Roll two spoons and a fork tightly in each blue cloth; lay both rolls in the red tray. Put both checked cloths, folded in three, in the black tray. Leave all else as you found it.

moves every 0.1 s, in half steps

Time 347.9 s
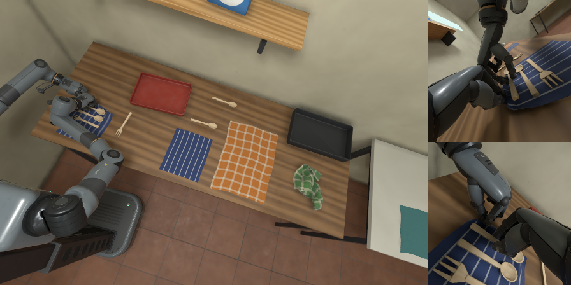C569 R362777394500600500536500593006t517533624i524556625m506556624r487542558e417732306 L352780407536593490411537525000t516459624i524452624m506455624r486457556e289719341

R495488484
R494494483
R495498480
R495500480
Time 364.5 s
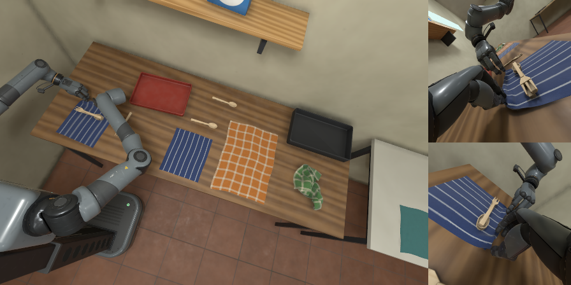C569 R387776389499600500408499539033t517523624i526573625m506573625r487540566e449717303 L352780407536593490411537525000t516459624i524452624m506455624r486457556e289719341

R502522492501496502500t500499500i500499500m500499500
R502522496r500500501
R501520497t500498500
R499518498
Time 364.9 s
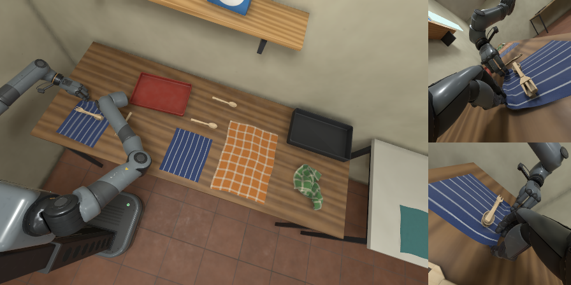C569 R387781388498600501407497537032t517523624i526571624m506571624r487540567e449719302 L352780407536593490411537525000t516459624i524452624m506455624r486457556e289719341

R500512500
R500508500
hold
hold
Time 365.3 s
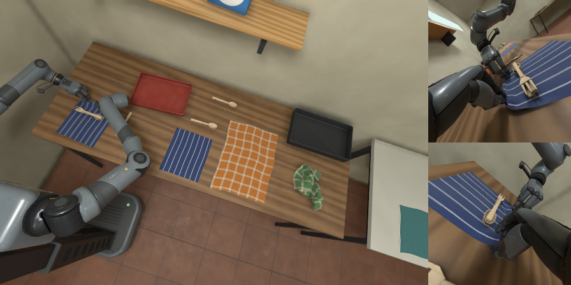C569 R387783388498600501407498537032t517523623i526571624m506571624r487540567e448720302 L352780407536593490411537525000t516459624i524452624m506455624r486457556e289719341

hold
Rt500505500i500496500m500495500
R498504501
Ri500496500m500495500
R496504500t500505500i500496500m500495500
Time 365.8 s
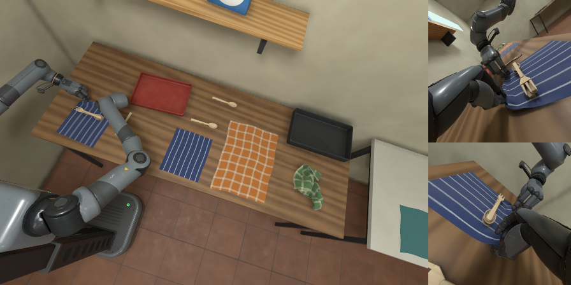C569 R387783388498600501407498537026t517525624i525567624m506567624r487540567e448720302 L352780407536593490411537525000t516459624i524452624m506455624r486457556e289719341

Rt500505500i500496500m500495500
Rt500505500i500496500m500495500
R497506499t500506500i500495500m500495500
Rt500507499i500495500m500495500
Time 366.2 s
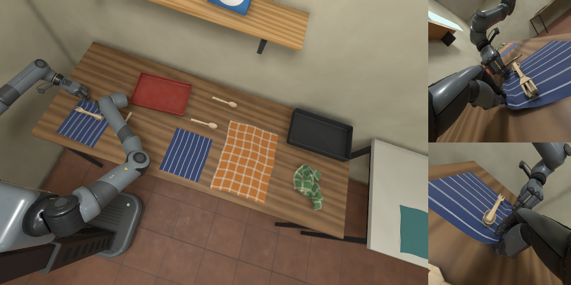C569 R387782388498600501407498537017t516527624i525562625m506560625r487540567e448720302 L352780407536593490411537525000t516459624i524452624m506455624r486457556e289719341

Rt500508499i500495500m500495500
Rt501508499i500495500m500495500
Ri500495500m500495500
Rt501506500i500495500m500495500
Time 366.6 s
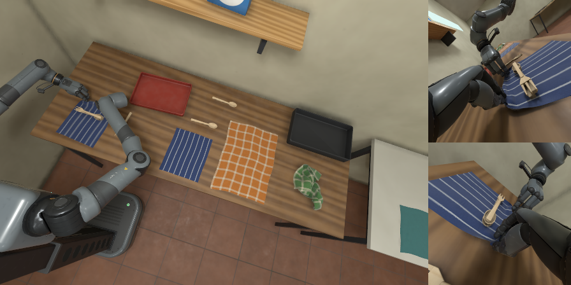C569 R387783388498600501407498537005t517533624i524556625m506554625r487540567e448720302 L352780407536593490411537525000t516459624i524452624m506455624r486457556e289719341

Rt500506500i500495500m500495500
Rt500506500i499494500m500495500
Rt500508499i499494499m500495499
Rt500508499m500497500
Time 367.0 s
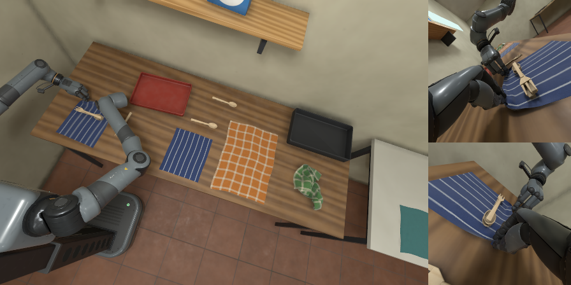C569 R387782388498600501407498537000t516536625i524551625m506549625r487540567e448720302 L352780407536593490411537525000t516459624i524452624m506455624r486457556e289719341

Rt501509499
Rt501506499i500499500
Rt502516495i499493498m500494497r500500498
Rt503525490i499487495m500489494r500500497
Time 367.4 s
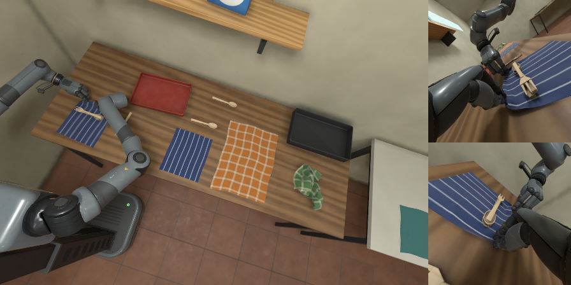C569 R386782388498600501407498537000t516538625i524551625m506547625r487540566e448720302 L352780407536593490411537525000t516459624i524452624m506455624r486457556e289719341

R500504500t504531486i499484493m500486492
R500500500m500490494r500500497
R497496499m500491494r500500497
R499490498r500500497
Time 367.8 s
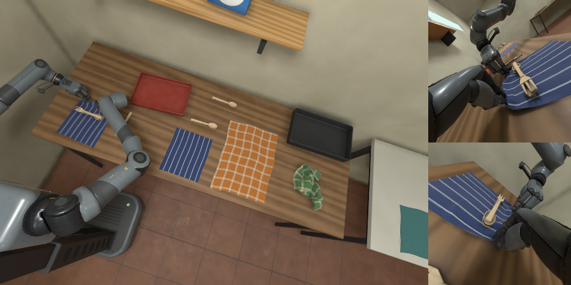C569 R386782388498600501407498537000t516541624i524551625m506544623r487540563e448720302 L352780407536593490411537525000t516459624i524452624m506455624r486457556e289719341

R501486497r500500497e508488502
R501484497r500500497
R498488497
R498494497r500501498
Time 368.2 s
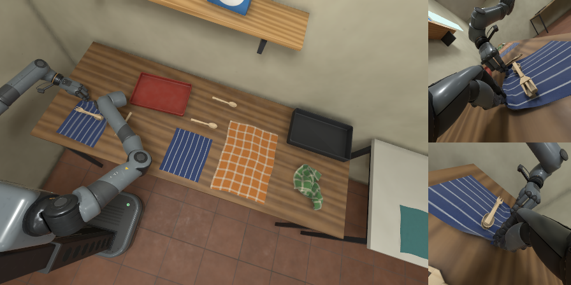C569 R386779388498600501407497537000t516541624i524551625m506544623r487540559e449718302 L352780407536593490411537525000t516459624i524452624m506455624r486457556e289719341

Rr500501498
hold
Rr500501499
hold
R500498500r500501499
R500498500502500499500r500501499 L499498498501500502500
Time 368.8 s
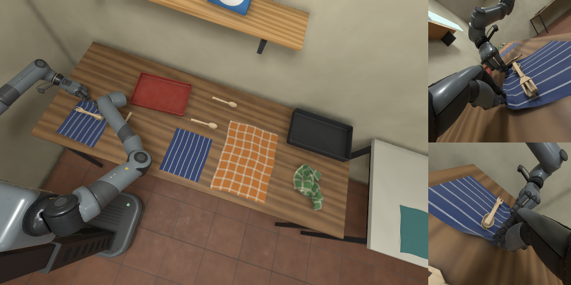C569 R386779388498600501407497537000t516541624i524551625m506544623r487542557e450718302 L352780407536593490411537525000t516459624i524452624m506455624r486457556e289719341

R499498498503500498500 L500494496505500504500
R499498494505500497500 L499490491509502511500
R497498492507500496500 L499486487511502514500
R499496494508500495500 L498484485512502516500e457490491
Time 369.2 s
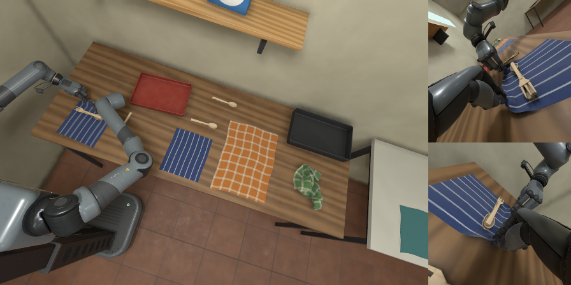C569 R386779387500600505407499537000t516541624i524551625m506544623r486543556e451718301 L352778405528596496408528528000t516459624i524452624m506455624r486457556e283719340

R500496493508500495500 L498486485514502515500
R499498491508500495500 L498488485514502515500
R497498492508500495500 L497490483515502512500
R497498492508500497500 L496490482516502511500t501500500i500496501m500494501r500501503
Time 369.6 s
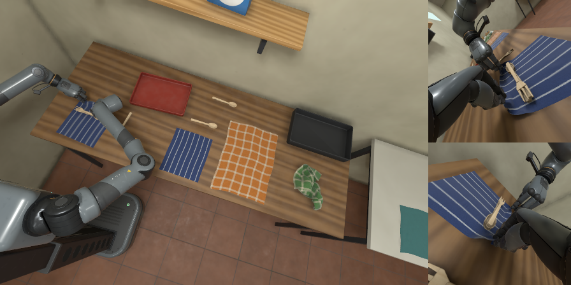C569 R386778386504599511407500537000t516541624i524551625m506544623r486543556e453718299 L351775403519598505407516532000t516459624i524452624m506455624r486457556e274717338

R496498490508500497500 L494494478515502509500t501501500m500493501r500502506
R496498490510500496500 L495494480516502507500i500496500m500494501r500502507
R496498490510500496500 L495496480516502507500t500499499i500499500m500498501r500501506
R498500489508500497500 L495496480514502508500t500497498i500501499m500500499
